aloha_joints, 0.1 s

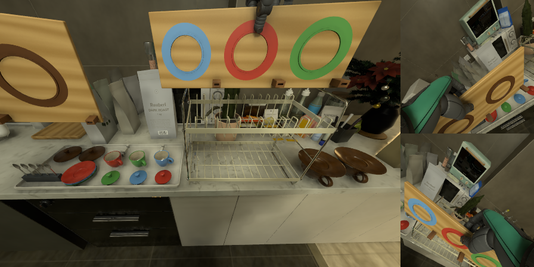R joints 134 34 -72 93 92 -109 58, 427 -101 489, 0 0 -100, 100 1 0, 2, tips 18 39 124, 23 56 125, 4 56 125, -12 55 121, -27 54 109. L joints 148 78 -85 99 94 -104 21, 388 397 474, 8 1 -100, -100 0 -8, 2, tips 15 -37 125, 20 -55 125, 4 -53 125, -12 -51 120, -27 -55 108. Torso joints 262. Base. Head 0 30. Camera 139 -3 471, 81 0 -59, 0 -100 0
[2.589, 1.362, -1.490, 1.722, 1.643, -1.822, 0.366, 0.02, 0.015, -0.037, 0.125, 0.020, -0.055, 0.125, 0.004, -0.053, 0.125, -0.012, -0.051, 0.120, -0.027, -0.055, 0.108, 2.346, 0.599, -1.254, 1.616, 1.604, -1.897, 1.018, 0.02, 0.018, 0.039, 0.124, 0.023, 0.056, 0.125, 0.004, 0.056, 0.125, -0.012, 0.055, 0.121, -0.027, 0.054, 0.109, 0.262, 0.000, 0.000, 0.000, 0.001, 0.519]

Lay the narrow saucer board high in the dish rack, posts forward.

[2.590, 1.366, -1.490, 1.717, 1.643, -1.823, 0.358, 0.00, 0.017, -0.067, 0.111, 0.020, -0.039, 0.118, 0.005, -0.045, 0.120, -0.012, -0.049, 0.119, -0.027, -0.055, 0.108, 2.349, 0.589, -1.254, 1.610, 1.604, -1.900, 1.021, 0.00, 0.019, 0.066, 0.111, 0.020, 0.036, 0.116, 0.005, 0.052, 0.124, -0.012, 0.052, 0.120, -0.027, 0.054, 0.108, 0.262, 0.001, -0.023, -0.001, 0.002, 0.521]
